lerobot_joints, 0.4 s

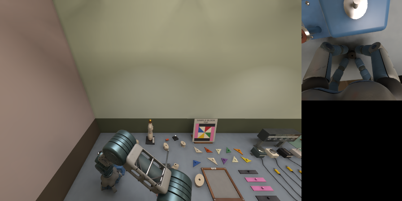R joints -39 -35 51 104 0 26 -150, 297 473 19, 0 0 -100, -72 -69 0, 33, tips 0 -26 157, 26 0 158, 0 26 158, -26 0 157. Torso joints 573. Base. Camera 29 175 868, 85 11 -51, 13 -99 0
{"j1.pos": -39.1, "j2.pos": -34.5, "j3.pos": 50.5, "j4.pos": 103.6, "j5.pos": 0.1, "j6.pos": 25.6, "j7.pos": -150.1, "grip.pos": 20, "thumb_x.pos": 0.0, "thumb_y.pos": -25.8, "thumb_z.pos": 157.2, "index_x.pos": 25.6, "index_y.pos": 0.0, "index_z.pos": 157.5, "middle_x.pos": 0.0, "middle_y.pos": 25.9, "middle_z.pos": 157.5, "ring_x.pos": -25.7, "ring_y.pos": 0.0, "ring_z.pos": 157.2, "t1.pos": 573.0, "forward.pos": 0.0, "left.pos": 0.0, "turn_left.pos": 0.0}

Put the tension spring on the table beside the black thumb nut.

{"j1.pos": -38.6, "j2.pos": -35.1, "j3.pos": 44.3, "j4.pos": 105.2, "j5.pos": 0.1, "j6.pos": 30.2, "j7.pos": -150.1, "grip.pos": 16, "thumb_x.pos": 0.0, "thumb_y.pos": -22.8, "thumb_z.pos": 156.7, "index_x.pos": 21.6, "index_y.pos": 0.0, "index_z.pos": 156.5, "middle_x.pos": 0.0, "middle_y.pos": 21.9, "middle_z.pos": 156.5, "ring_x.pos": -21.7, "ring_y.pos": 0.0, "ring_z.pos": 156.2, "t1.pos": 573.0, "forward.pos": 0.0, "left.pos": 0.0, "turn_left.pos": 0.0}
